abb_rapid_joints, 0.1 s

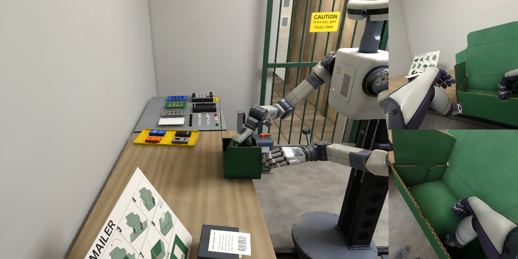R joints 38 10 -50 89 23 -68 32, 574 51 868, -3 14 -99, 92 39 3, 62, tips 14 10 124, 21 86 126, 4 87 125, -13 87 122, -28 89 109. L joints 35 62 -85 128 -43 -75 138, 493 218 937, 73 -27 -63, -66 -48 -58, 55, tips 15 -12 124, 21 -82 125, 4 -82 125, -12 -82 122, -27 -84 109. Torso joints 742. Base. Camera 787 1167 1528, 1 -91 -42, -100 0 -3
T_ROB_R: MoveAbsJ [38.0,9.9,-50.5,88.9,23.0,-68.5,32.3], vmax, fine, tool0;
T_ROB_R: g_MoveTo 61.9;
T_ROB_R: Set_thumb [14.2,9.5,123.9];
T_ROB_R: Set_index [21.1,86.2,125.6];
T_ROB_R: Set_middle [4.2,86.7,124.8];
T_ROB_R: Set_ring [-12.7,87.0,122.0];
T_ROB_R: Set_little [-27.5,89.1,109.2];
T_ROB_L: MoveAbsJ [35.4,61.9,-85.1,127.6,-43.3,-74.6,137.6], vmax, fine, tool0;
T_ROB_L: g_MoveTo 54.6;
T_ROB_L: Set_thumb [15.1,-12.1,124.4];
T_ROB_L: Set_index [20.8,-81.8,125.2];
T_ROB_L: Set_middle [3.9,-81.6,125.2];
T_ROB_L: Set_ring [-12.3,-82.0,121.7];
T_ROB_L: Set_little [-27.5,-83.8,108.9];
Set_torso [742.3];
Set_base [0.0,0.0,0.0];

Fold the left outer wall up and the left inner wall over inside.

T_ROB_R: MoveAbsJ [37.3,10.2,-50.6,88.5,22.8,-67.4,32.1], vmax, fine, tool0;
T_ROB_R: g_MoveTo 63.2;
T_ROB_R: Set_thumb [14.6,8.3,124.4];
T_ROB_R: Set_index [21.0,86.0,124.8];
T_ROB_R: Set_middle [4.3,86.7,125.0];
T_ROB_R: Set_ring [-12.8,86.9,122.0];
T_ROB_R: Set_little [-27.1,88.2,109.8];
T_ROB_L: MoveAbsJ [42.4,61.2,-87.2,128.2,-34.1,-70.8,123.6], vmax, fine, tool0;
T_ROB_L: g_MoveTo 55.2;
T_ROB_L: Set_thumb [14.9,-11.5,124.4];
T_ROB_L: Set_index [21.1,-82.7,125.3];
T_ROB_L: Set_middle [3.9,-81.8,125.3];
T_ROB_L: Set_ring [-12.3,-81.8,121.7];
T_ROB_L: Set_little [-27.6,-83.8,108.9];
Set_torso [741.3];
Set_base [-0.1,0.0,0.0];
